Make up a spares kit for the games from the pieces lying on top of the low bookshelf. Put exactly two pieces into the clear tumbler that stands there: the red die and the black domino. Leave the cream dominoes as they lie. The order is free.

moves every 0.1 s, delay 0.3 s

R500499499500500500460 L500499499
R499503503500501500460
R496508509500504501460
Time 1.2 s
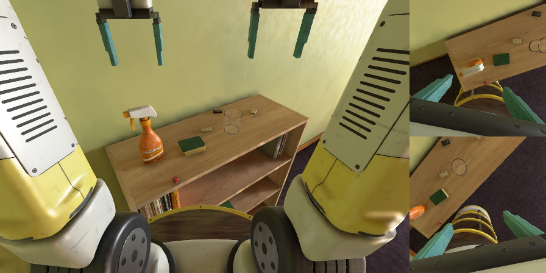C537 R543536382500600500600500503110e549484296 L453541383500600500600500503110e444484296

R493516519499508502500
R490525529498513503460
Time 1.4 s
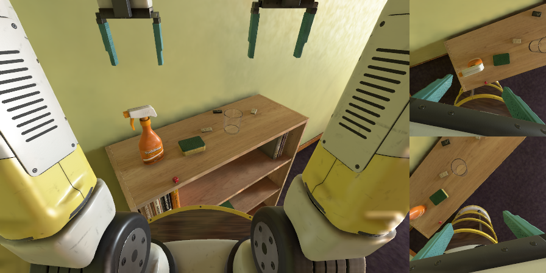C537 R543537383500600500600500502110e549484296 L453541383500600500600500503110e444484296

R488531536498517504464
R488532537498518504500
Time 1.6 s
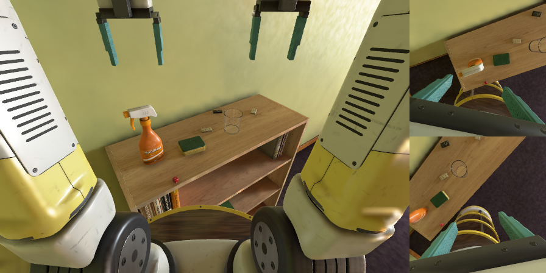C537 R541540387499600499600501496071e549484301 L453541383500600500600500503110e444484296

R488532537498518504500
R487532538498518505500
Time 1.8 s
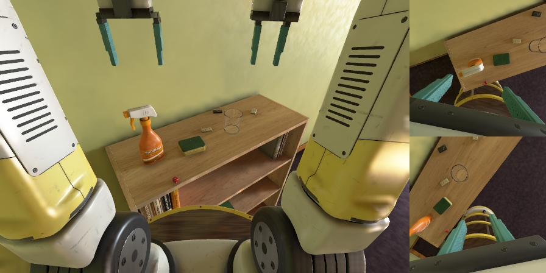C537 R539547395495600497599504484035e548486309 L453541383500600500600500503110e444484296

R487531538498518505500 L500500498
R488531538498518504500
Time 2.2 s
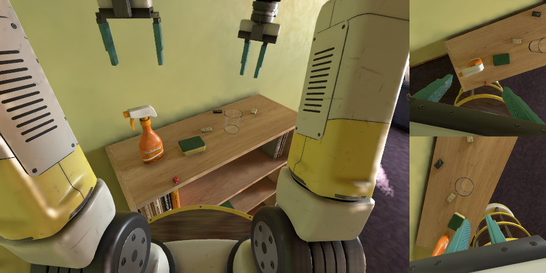C537 R533562412488599495590509457035e545493327 L453541383500600500600500503110e444484296

R487533538499517504500
R487532538498517504500
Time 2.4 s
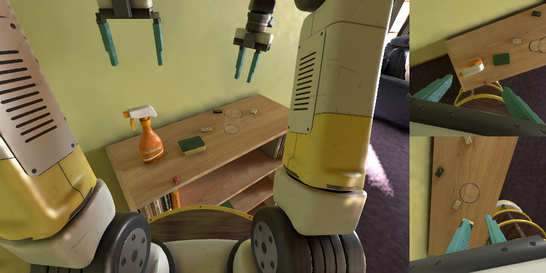C537 R530569421484599495583510444035e544498336 L453541383500600500600500503110e444484295

R488533537498518504500
R488533537498518504500
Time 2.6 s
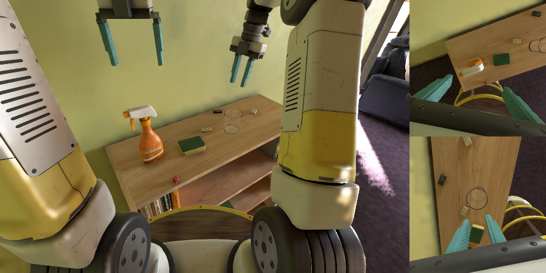C537 R527576430481598496574512434035e543504345 L453541383500600500600500503110e444484295

R488533537499518505500
R488535537499518505500
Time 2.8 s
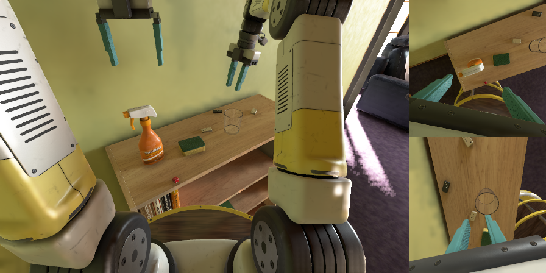C537 R525584438477597496564512424035e541511353 L453541383500600500600500503110e444484295

R488535536498518504500
R488536535498518504500
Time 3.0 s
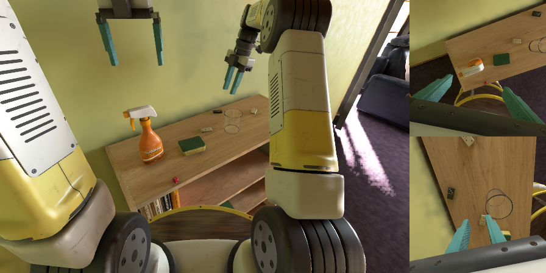C537 R522592447474596498552512416035e540519360 L453541383500600500600500503110e444484295

R490538532499518504500
R492540528499517504500
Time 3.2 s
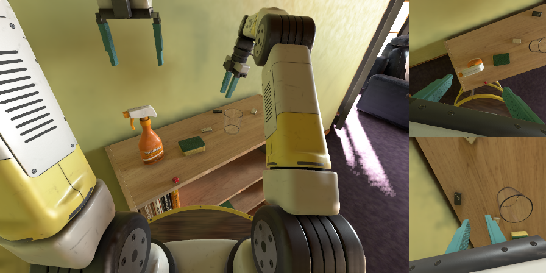C537 R519600455470596500540512409035e539529367 L453541383500600500600500503110e444484295

R493534520499514504500
R496525511500509502500
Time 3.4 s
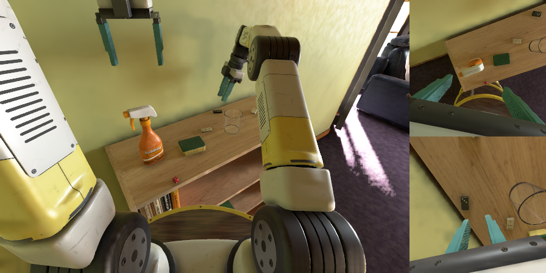C537 R517608463468595502526511404035e538539373 L453541383500600500600500503110e444484295

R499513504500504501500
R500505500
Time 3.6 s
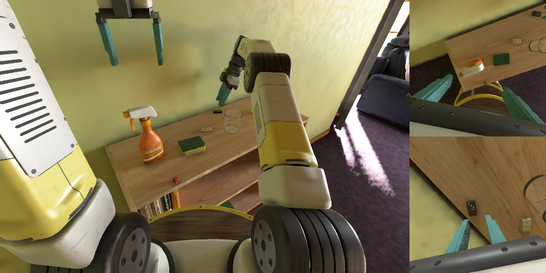C537 R515617468466594504515510402035e538548376 L453541383500600500600500503110e444484295

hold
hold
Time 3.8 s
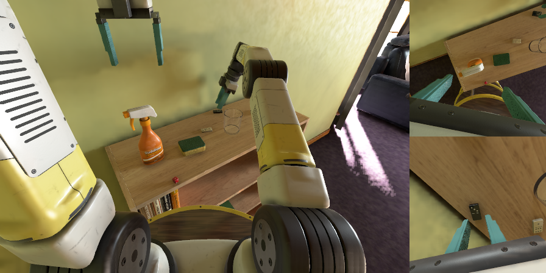C537 R515620469465594505512510401035e538551377 L453541382500600500600500503110e444484295

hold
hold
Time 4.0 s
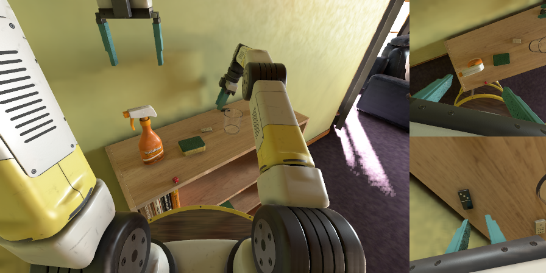C537 R515621469465593505511510401035e538551377 L453541383500600500600500503110e444484295

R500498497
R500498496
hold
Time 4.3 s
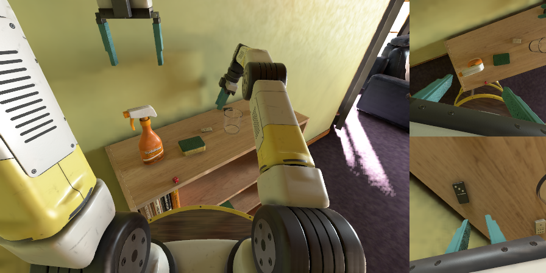C537 R515620469465593505512510401035e538551377 L453541383500600500600500503110e444484295

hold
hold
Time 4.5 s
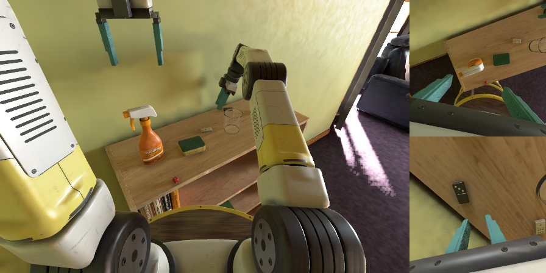C537 R515620469465593505512510401035e538550377 L453541383500600500600500503110e444484295

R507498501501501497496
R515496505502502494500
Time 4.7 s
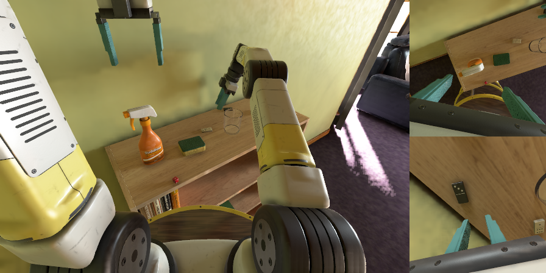C537 R515620469465593506512510401035e538550377 L453541383500600500600500503110e444484295

R523497508503502490500
R529500510504503487500
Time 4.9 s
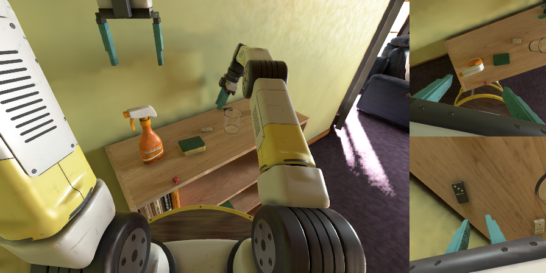C537 R516620469467594506511510401035e538550377 L453541383500600500600500503110e444484295

R525502509503503488500
R517503506502502491500
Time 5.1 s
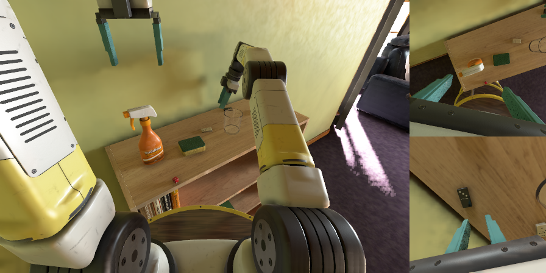C537 R521619472473596509510512401031e537551377 L453541383500600500600500503110e444484295

R509503502
R503500499501501499500
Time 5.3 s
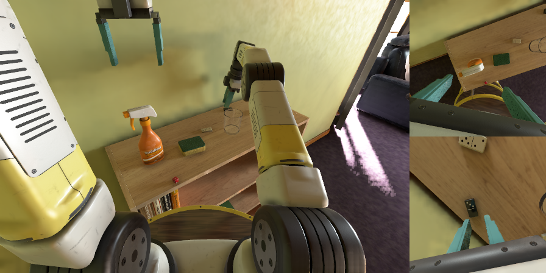C537 R527620474483598511509513401031e536553378 L453541383500600500600500503110e444484295

hold
hold
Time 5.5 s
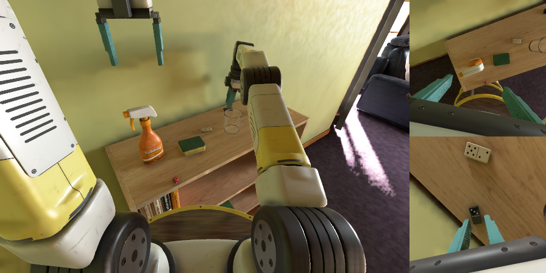C537 R529621475486598512509514401031e536555378 L453541383500600500600500503110e444484295

R499507499
R499514501500499500500
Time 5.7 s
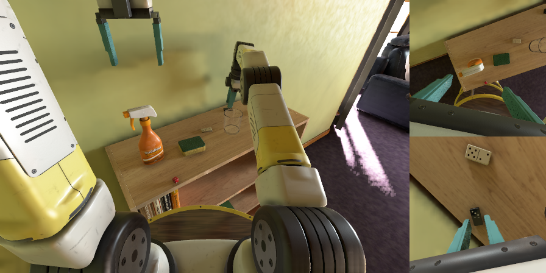C537 R529621475487598513508514401031e536554378 L453541383500600500600500503110e444484295

R499516501
R499513500501499500469
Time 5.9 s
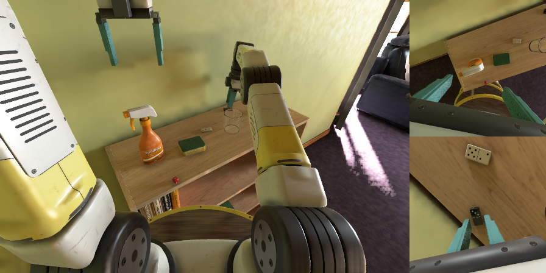C537 R529622476487598513508514401031e536555378 L453541383500600500600500503110e444484295

R500507498501500500500
R500502497
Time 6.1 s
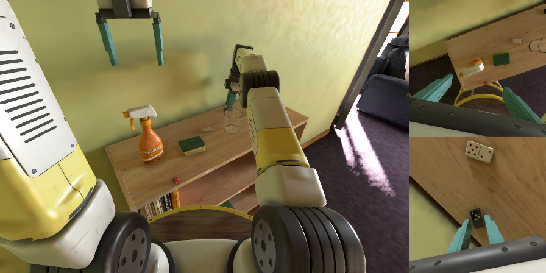C537 R529626476487598512509514401031e536560379 L453541383500600500600500503110e444484295

hold
hold
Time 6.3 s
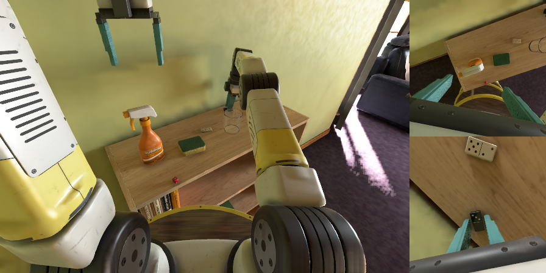C537 R529628477487598513509514401031e536559379 L453541383500600500600500503110e444484295

hold
hold
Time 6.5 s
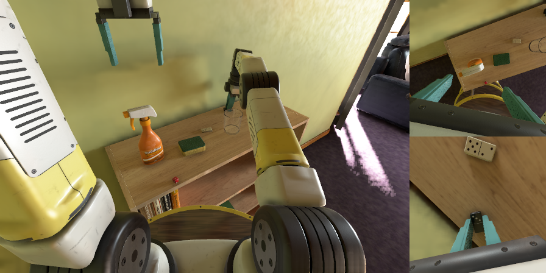C537 R529628477487598513509514401023e536558379 L453541383500600500600500503110e444484295

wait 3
R499493496 L501506495500502500460
R499484494 L503515490499504500460
R500470489499500498500 L505527483499507501460
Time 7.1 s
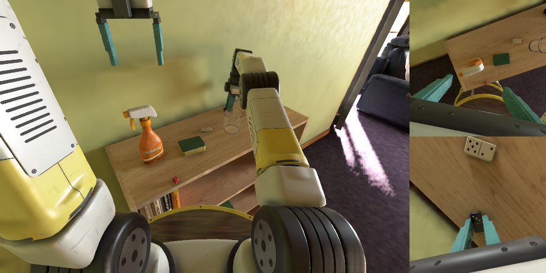C537 R529628477487598513509514401023e536558379 L453541383500600500600500503110e444484295

R501461483497500497500 L507537478498510501500
R501460473497500497500 L508542476497512501460
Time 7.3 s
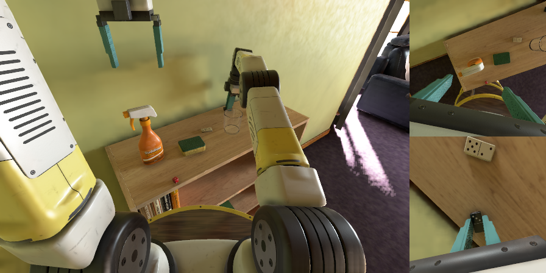C537 R529625476487598513509514401023e536555378 L454544381500600499600500500110e444484293

R500465464496500497500 L509544477497513501465
R499471457496501496500 L510545477497513501500
